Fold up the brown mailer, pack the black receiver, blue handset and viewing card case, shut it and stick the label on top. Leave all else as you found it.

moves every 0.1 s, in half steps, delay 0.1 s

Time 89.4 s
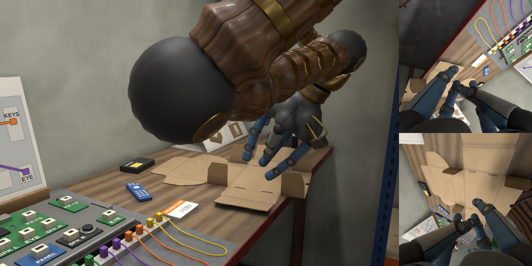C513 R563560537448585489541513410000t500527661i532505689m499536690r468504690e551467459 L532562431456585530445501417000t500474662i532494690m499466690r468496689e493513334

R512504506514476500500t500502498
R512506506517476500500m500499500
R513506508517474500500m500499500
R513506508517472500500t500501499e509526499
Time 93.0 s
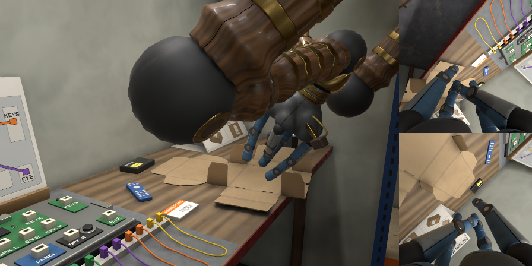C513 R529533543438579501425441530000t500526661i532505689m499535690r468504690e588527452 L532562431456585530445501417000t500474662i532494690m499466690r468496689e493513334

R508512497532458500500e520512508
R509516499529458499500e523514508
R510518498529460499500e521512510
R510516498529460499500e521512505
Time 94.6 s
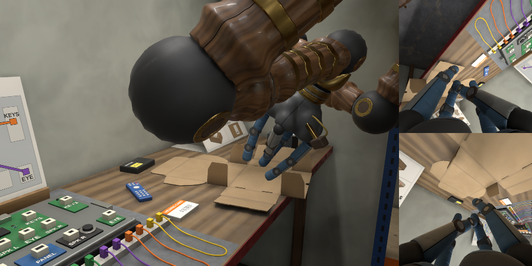C513 R536549540441580493468469410000t500526661i532505689m499535690r468504690e607537455 L532562431456585530445501417000t500474662i532494690m499466690r468496689e493513334

R509512492516474501500
R510512493514476503500
R507514493514478503500
R507512493513478501500
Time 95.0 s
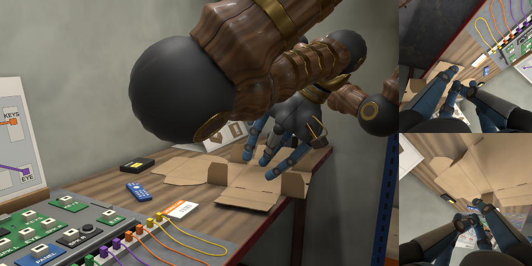C513 R538553538442581491488481403000t500526661i532505689m499535690r468504690e612539456 L532562431456585530445501417000t500474662i532494690m499466690r468496689e493513334

R507510493511480502500
R507510493511482502500
R507510493509484503500e502502499
R507508495508484502500
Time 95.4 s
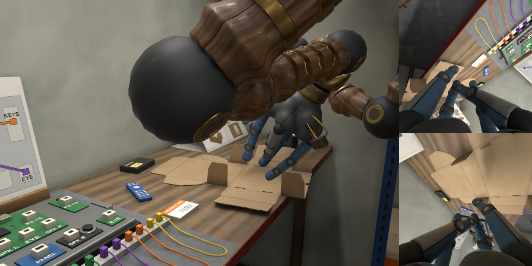C513 R539556537442581490504490401000t500526661i532505689m499535690r468504690e615541455 L532562431456585530445501417000t500474662i532494690m499466690r468496689e493513334

R504506495508486502500
R504504495507488503500
R505504494506490501500
R505504497506492501500
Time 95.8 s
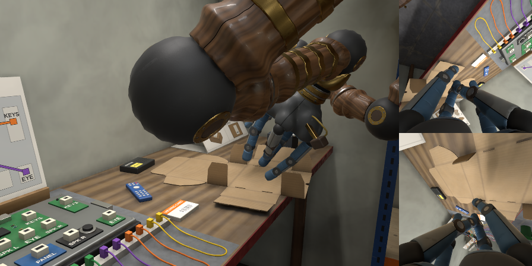C513 R540558536442581488515496401000t500526661i532505689m499535690r468504690e616541455 L532562431456585530445501417000t500474662i532494690m499466690r468496689e493513334

R503504498504494502500
R503502498503494501500
R503500498
hold
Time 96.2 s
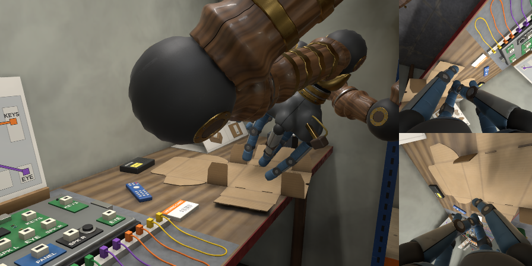C513 R540559535443581488521500402000t500526661i532505689m499535690r468504690e617542455 L532562431456585530445501417000t500474662i532494690m499466690r468496689e493513334

hold
R509508489501500497500 L524500520507488483500
R518516480501500494500 L547502543514474464500
R524518478503500493500 L554504550518470459500
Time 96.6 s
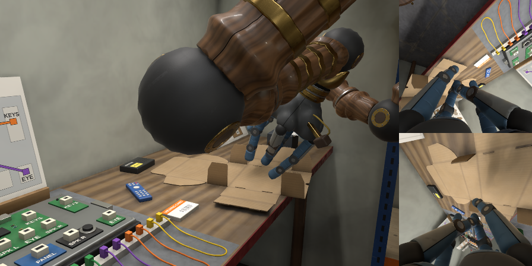C513 R541560534444582488521500402000t500526661i532505689m499535690r468504690e618542454 L536562434463588531451509413000t500474662i532494690m499466690r468496689e495516334

R522516480503500493500 L553502548519470458500
R521518478501500494500 L552504547519470458500
R520518479501500494500 L552504547518472459500
R519520482502498492500 L552504547518472459500
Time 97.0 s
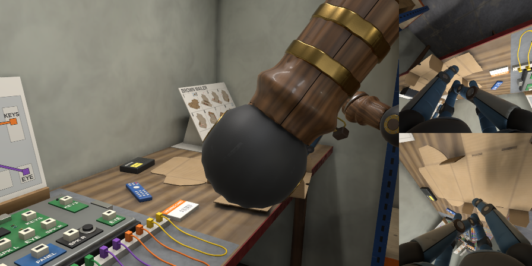C513 R546564529448585489521500402000t500526661i532505689m499535690r468504690e623545451 L548564446484592536479532408000t500474662i532494690m499466690r468496689e511530333

R519522482502498492500 L552504547520470459500
R517526483501500494500 L554504546520470459500
R514528485501500497500 L553504546519470458500
R511530488501500497500 L554504546519470457500
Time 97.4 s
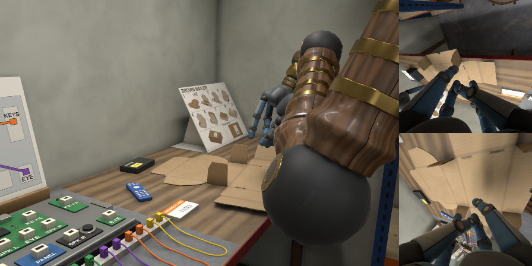C513 R550570526452587490521500402000t500526661i532505689m499535690r468504690e628547448 L560565457504588547514546412000t500474662i532494690m499466690r468496689e527540332

R507530493501500497500 L554506546519472457500
R505532494 L554506546520472459500
R504532495 L554506546519470457500
R502532496 L555506545519470457500
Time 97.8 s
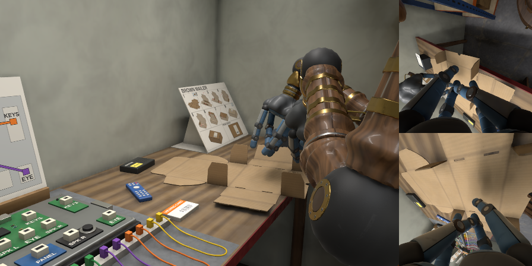C513 R552578525454588490521500402000t500526661i532505689m499535690r468504690e633548446 L573566468519577561548547426000t500474662i532494690m499466690r468496689e540545329

R502532499 L554510543519470457500
R502532499 L552524544520470459500
R502532499 L546540541518474463500e502498489
R502532499 L524566527512484475500e471490496
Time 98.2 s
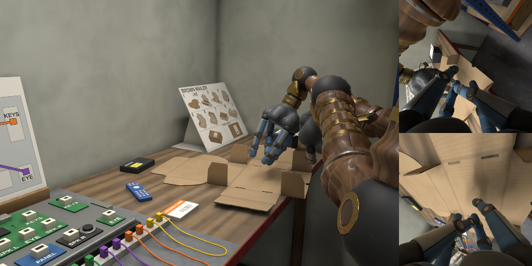C513 R552585524454588490522500402000t500526661i532505689m499535690r468504690e635549445 L584569480525561575576535446000t500474662i532494690m499466690r468496689e547547327

R500534500 L502586510506494488500e466490497
R499540498 L496576501e481494496
R501540497 L498552497
R503524498 L501526494501500502500
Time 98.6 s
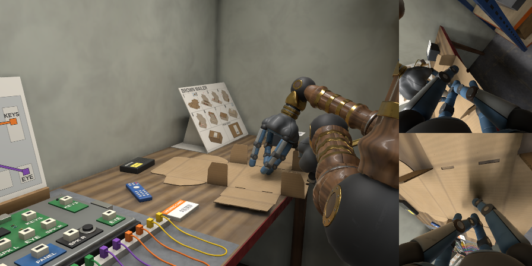C513 R551594525454588490522500402000t500526661i530505689m499535690r468504690e637549444 L585585483526556579582530451000t500474662i532494689m499466690r468496689e543546326

Ri506500502
Ri510501503 L499502498
R498506497500500500500i512501504
Ri514501504
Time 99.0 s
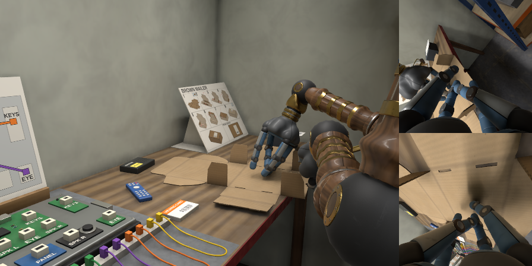C513 R552595525454588490521500402000t500526661i523505687m499535690r468504690e637549444 L585587483526556579582531451000t500474662i532494689m499466690r468496689e543545326

Ri512500503
L501498497
Ri515500504
Ri517501504
Ri518501504
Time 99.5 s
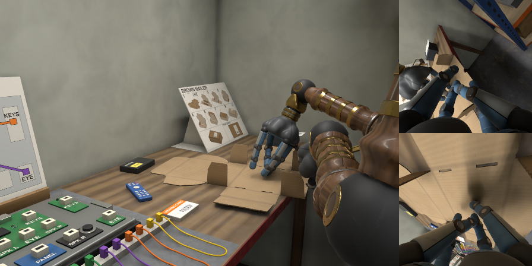C513 R552595525454588490521500402000t500526661i523505687m499535690r468504690e637549444 L585587483526556579582531451000t500474662i532494689m499466690r468496689e543545326

Ri516501504
Ri521501504
L494500502
Ri525500505 L485498506
Ri525501505 L477492506499504498500
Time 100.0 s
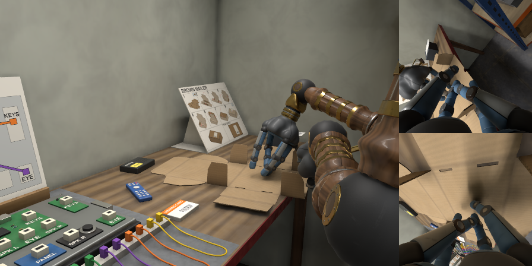C513 R552595525454588490521501402000t500526661i525505687m499535690r468504690e637549444 L584587483526556579582531451000t500474662i532494689m499466690r468496689e543545326

Ri526501505 L477480506498512494500
Ri527501505 L479472505500516493500
Ri528501505 L475470505502516492500
L472472505503516491500
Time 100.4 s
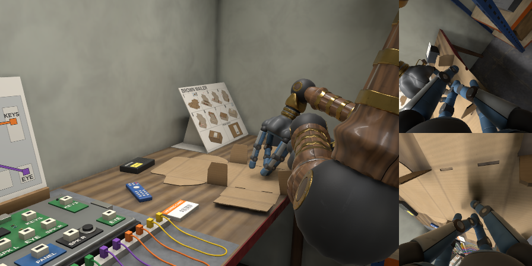C513 R551594525454588491521501402000t500526661i526505688m499535690r468504690e637549444 L580583484535555576578527444000t500474662i532494690m499466690r469499689e535543329

Ri526501504 L467474506508516490500r498496500
Ri527501504 L466476507512514489500r497495501
Ri528502504 L463480506514512488500r495494501e425456511
Ri531502504 L461484507516508489500r495493501e434458509
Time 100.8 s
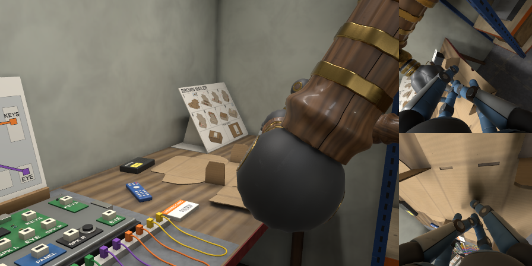C513 R551594525454588491521501402000t500526661i526504688m499535690r468504690e637549444 L574577485547548574574524438000t500474662i532494689m499466690r471500689e520536332

Ri532502505 L458486510518504490500r494493501e447464508
Ri530503505 L458490510518500490500r494494501
Ri530504505 L458496510518498490500r493495501
Ri533504504 L459502511519494492500r491495502
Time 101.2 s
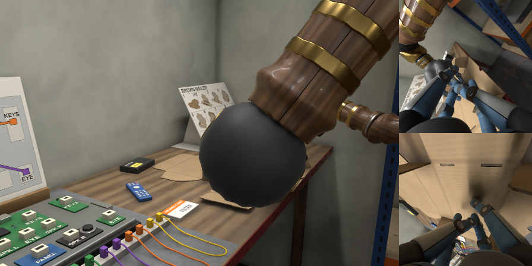C513 R551594525454588491522501402000t500526661i527503688m499535690r468504690e637549444 L566573488552535578575525439000t500474662i532494689m499466690r474497688e510529332

Ri535505504 L457508512518490495500
Ri533506504 L460514513517486496500
Ri534506503 L463520513515484497500r480498504
L475520513510486498500r476501505
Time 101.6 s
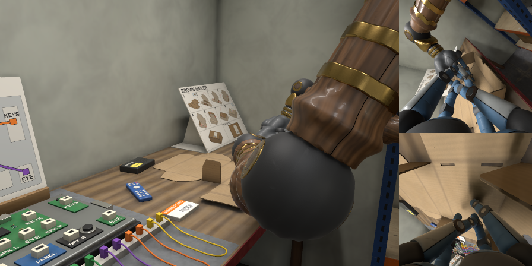C513 R551594525453588491522501402000t500526661i527503689m499535690r468504690e637549444 L557573490545523586581530450000t500474662i532494689m499466690r482491686e521536328

Ri538507504 L490516507r473501506
Ri534507504 L510510498497502499500r471502507
Ri534508504 L534506489490512500500r471505507e450474508
L549502483484516501500r475509507e423456519
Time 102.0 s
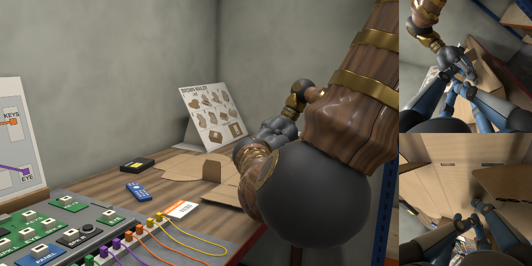C513 R551594525453588491522501402000t500526661i529504688m499535690r468504690e637549444 L556573491543523587582531452000t500474662i532494689m499466690r479484685e525538327

L554498482481518501500r473511506e423450529
Ri534508504 L551498482481514501500r474511505e448464526
L547498484485506503500r476511504e490494510
Ri535508504 L547496487486500505500r480510503e528522495
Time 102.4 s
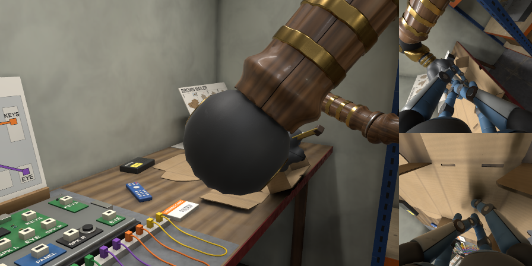C513 R551594525453588491522501402000t500526661i528504688m499535690r468504690e637549444 L567573487551536578575526439000t500474662i532494689m499466690r463495691e506526333

Ri534508504 L547494487486498505500r486507501
L519486499488496501500r511498499
Ri533508504 L465478519489494491500r516494498
Ri531506504 L425472535490494482500r513494498
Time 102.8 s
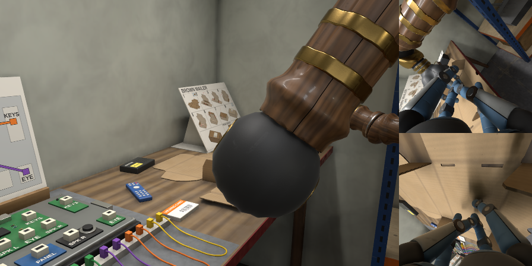C513 R551594525453588491522501402000t500526661i530507688m499535690r468504690e637549443 L572571486548544576576521439000t500474662i532494689m499466690r455501692e514532332

Ri530505504 L410472538495496479500
Ri529504504 L410474538498496480500
Ri531503504 L410474538498494480500r498500500
L411480537498492480500r496500501
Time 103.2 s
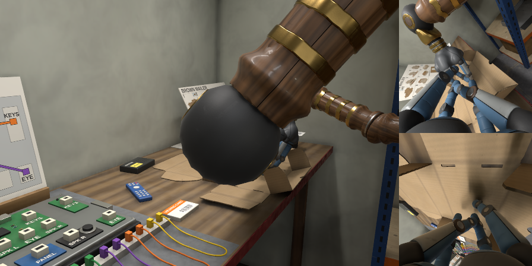C513 R551594525454588491521501402000t500526661i530508689m499535690r468504690e637549444 L552565495552540576581506441000t500474662i532494689m499466690r471497689e505525338

Ri532502504 L410490538497492478500e502500535
Ri533502503 L409502541497492478500e502498542
Ri533502503 L409512541495490479500r495500501
Ri534501504 L411520540494490477500r496500500
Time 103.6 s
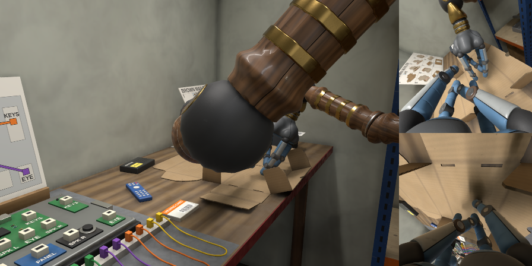C513 R551594525454588491521501402000t500526661i530507688m499535690r468504690e637549444 L531563504554533577583490446000t500474662i532494689m499466690r467497690e505525346

Ri533501504 L411522540494490477500
Ri532501504 L412524539494490477500e499484569
Ri531500504 L416530536495490479500r498500500e496476576
Ri530500504 L430544532496492483500r496500501e505478581
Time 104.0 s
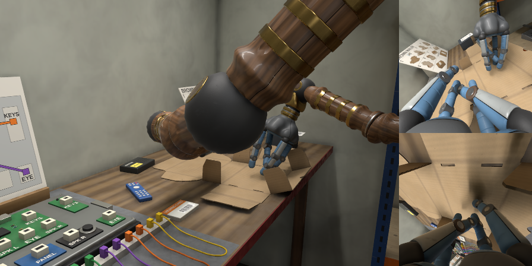C513 R551594525454588491521501402000t500526661i530507688m499535690r468504690e637549444 L511568513555526579583472452000t500474662i532494689m499466690r471497689e506523360

Ri529500504 L459566518496494491500r495500501e518488575
Ri529499504 L484580509498496497500e526494569
Ri528499504 L497570502r492499501e525494558
Ri527499504 L509554499r489502502
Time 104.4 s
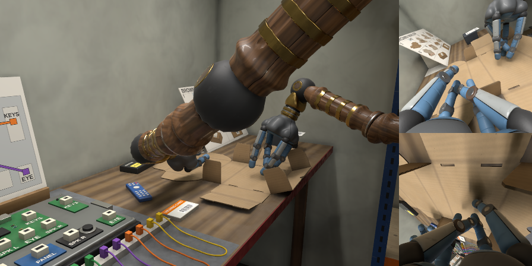C513 R551594525454588491521501402000t500526661i530507688m499535690r468504690e637549443 L501581517554523581582466454000t500474662i532494689m499466690r480493687e508519377

L512534496
Ri526498504 Lr480506506
Ri525497504 Lr487507504
Lr483508504
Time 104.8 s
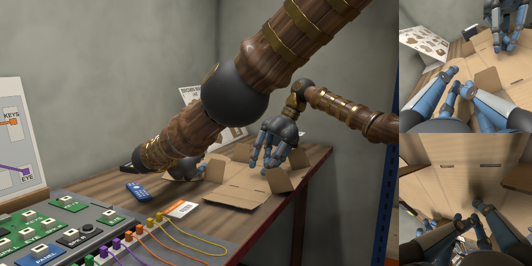C513 R552594525454588490521500402000t500526661i529508688m499535690r468504690e637549443 L502586517554523581583466455000t500474662i532494689m499466690r477491687e511519382

Ri525496505
Ri524496505 Lr483509504
Ri523495505 Lr488510503
Lr489511502
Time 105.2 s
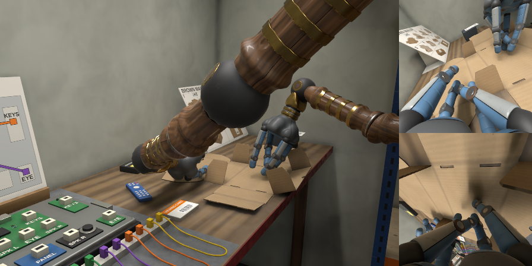C513 R552594525455589490521500402000t500526661i529508689m499535690r468504690e637549444 L502586517554524581583466455000t500474662i532494689m499466690r466492690e511519382

Ri524494504 Lr491512501
Ri525494504 L508498497r491512501
Ri526493504 L506476498r492512502
Ri525493504 L503452501
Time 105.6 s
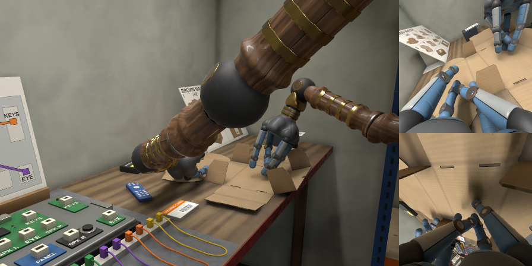C513 R552594525455589490521500402000t500526661i528508689m499535690r468504690e637549444 L501585517553524581583467455000t500474662i532494689m499466690r465495690e511519382

Ri522492503 L500440500r493509501
Ri523492503 L498442501r498506500
Ri527492504 L498464501r500504500
L498486501r509494499
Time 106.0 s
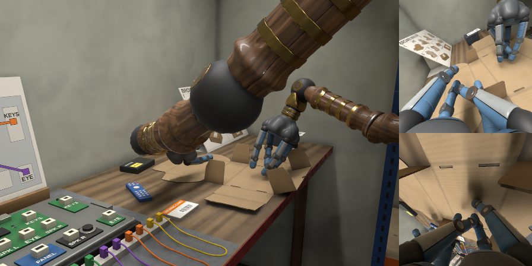C513 R552594524455589490521500402000t500526661i528506688m499535690r468504690e637549444 L501574518554524581583466455000t500474662i532494689m499466690r457506691e507519374

Ri528492504 Lr510491498
Ri530492504 Lr508492498
Ri529491504
Ri534491503 Lr501499500
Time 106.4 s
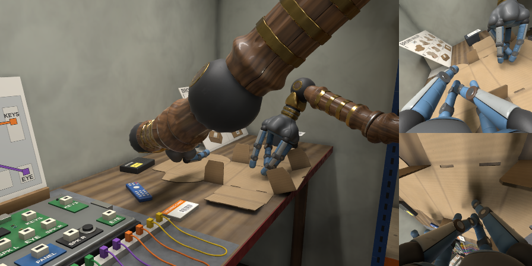C513 R552594524455589490521500402000t500526661i529507689m499535690r468504690e637549444 L501573518554524581583466455000t500474662i532494689m499466690r467497689e506519374

Ri530491504 L503500501
Ri531491504
L503500501
Ri530490504
Ri531490504
Ri532490504
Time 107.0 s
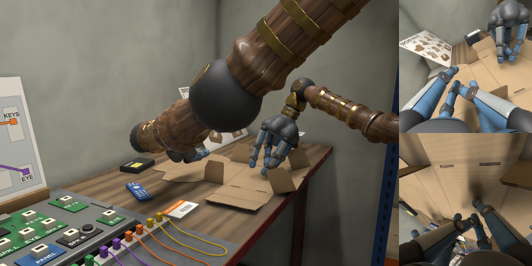C513 R552594524455589490521500402000t500526661i530506689m499535690r468504690e637549444 L501573518554524581583466455000t500474662i532494689m499466690r468497690e507519374

R499518498 L499500498 B500500499
R495518496501498502500 L494500492500498500500 B501500497
R489518491501496502500i533490504 L490498485500496500500 B501501493
R481516487500496503500 L485500479500496500500e491502477 B502501489
R476516483500494503500i534489504 L480500472500496500500 B503501487
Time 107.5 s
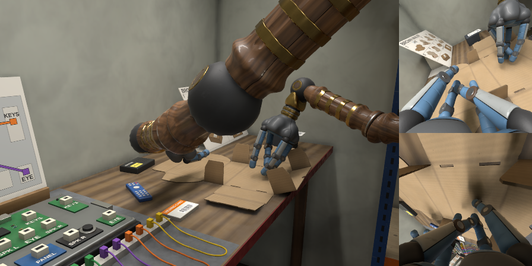C513 R552594524455589490521500402000t500526661i530506689m499535690r468504690e637549444 L501573518553524581583466455000t500474662i532494689m499466690r468497690e506520373

R473518480500492503500i534490503 L474500467500494500500 B504501484
R468518477500492503500 L473500463500492500500 B504501482
R465518474501492502500 L470500460500492500500 B504501480
R463516473502490503500i532489504 L470498458500492500500 B504501479
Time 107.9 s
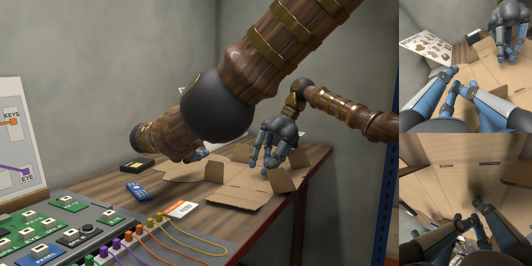C513 R551594524455589490521499402000t500526661i531506689m499535690r468504690e637549444 L500573517553524581583466456000t500474662i532494689m499466690r468497690e503522371

R463518473501490504500 L470498457500492500500e496510454 B504501479
R465518474500492503500 L470500458500492500500e495508457 B504502479
R466518476500492503500i533489504 L469500461500494500500 B504502480
R469518477500492503500i534489503 L474500465500494500500 B504501482
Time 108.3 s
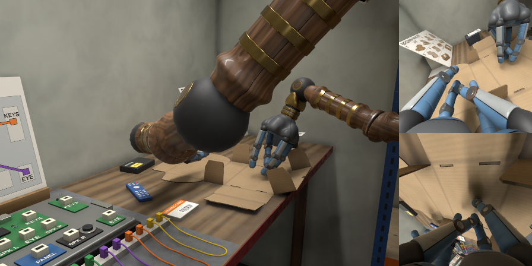C513 R552594524455589490521500402000t500526661i530505689m499535690r468504690e638548444 L501573517553524581583466456000t500474662i532494689m499466690r468497690e501525368

R473518479500492503500 L477500469500494500500 B503501484
R479520484500494503500i535489503 L481500474499496499500 B503501486
R485520487500496503500i529489503e493500493 L486498480500496500500 B502501489
R489518491501496501500i529489503 L492500489 B501500493
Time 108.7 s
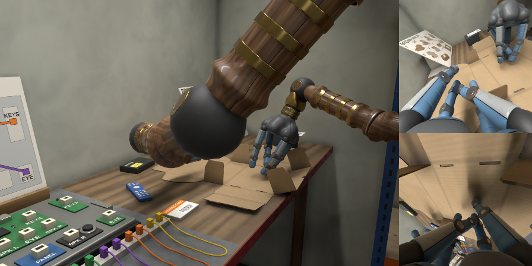C513 R552594524455589490521499402000t500526661i529506689m499535690r468504690e638548444 L501573518554524581583466455000t500474662i532494689m499466690r468497690e500527368

Ri533489503 L497500494 B501500496
Ri536489503
Ri537489503
R501516501i535489504 L503498500
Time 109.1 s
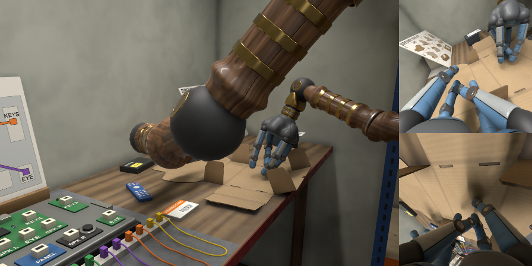C513 R552594524455589490521500402000t500526661i530506689m499535690r468504690e637548444 L501573518554524581583466455000t500474662i532494689m499466690r468497690e500528368

Ri533488504 L503498500
hold
Ri536488503
hold
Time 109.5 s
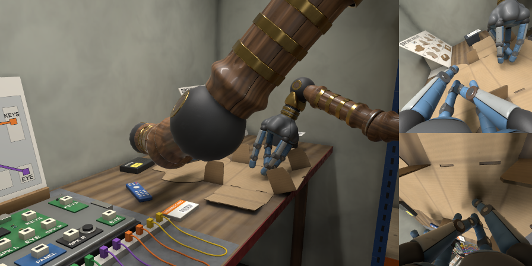C513 R551594524455589490521500402000t500526661i531506689m499535690r468504690e637547444 L501573518554524581583466455000t500474662i532494689m499466690r468497690e500528368

Ri537488503
Ri538488502
R501500501500500500500
R501506501 L503508511500506500500
R504524501i534493501 L503520525500514500500
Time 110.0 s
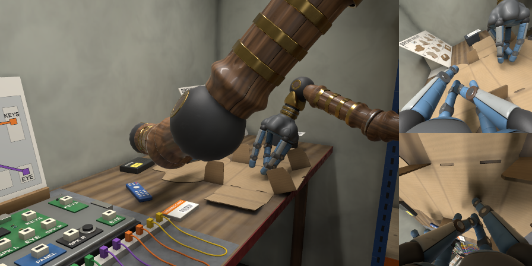C513 R551593524456589490521499402000t500526661i537500691m499535690r468504690e637547444 L501573518554524581583466455000t500474662i532494689m499466690r468497690e500528368

R506532500 L505534527499514501500
R504530499i532495501 L503548517
Ri535496501 L501550507500502500500
Ri533497502 L500540500
